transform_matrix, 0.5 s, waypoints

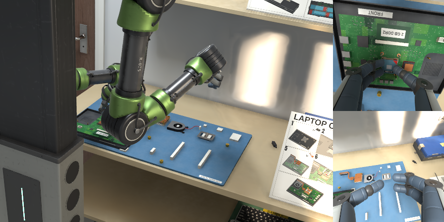R 492 -280 1151, 73 -8 -68, -8 -100 2, 16, tips 0 -17 130, 12 16 131, -12 16 131. L 469 89 894, 1 -1 -100, -2 100 -1, 18, tips 0 18 145, 12 -17 146, -12 -17 146. Base. Camera -997 -737 1854, 82 33 -47, 41 -91 7
right matrix: 0.684 -0.081 0.725 0.492 -0.038 -0.996 -0.076 -0.280 0.729 0.025 -0.684 1.151; gripper: 0.016; thumb: 0.000 -0.017 0.130; index: 0.012 0.016 0.131; middle: -0.012 0.016 0.131
left matrix: -1.000 -0.023 0.011 0.469 -0.023 1.000 -0.006 0.089 -0.010 -0.006 -1.000 0.894; gripper: 0.018; thumb: 0.000 0.018 0.145; index: 0.012 -0.017 0.146; middle: -0.012 -0.017 0.146
base: 0.000 0.000 0.000

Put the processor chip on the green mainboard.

right matrix: 0.684 -0.081 0.725 0.492 -0.037 -0.996 -0.076 -0.280 0.729 0.025 -0.684 1.151; thumb: 0.000 -0.017 0.129
left matrix: -1.000 -0.023 0.010 0.470 -0.023 1.000 -0.006 0.089 -0.010 -0.006 -1.000 0.886; gripper: 0.003; thumb: 0.000 0.013 0.144; index: 0.012 -0.014 0.145; middle: -0.012 -0.014 0.145
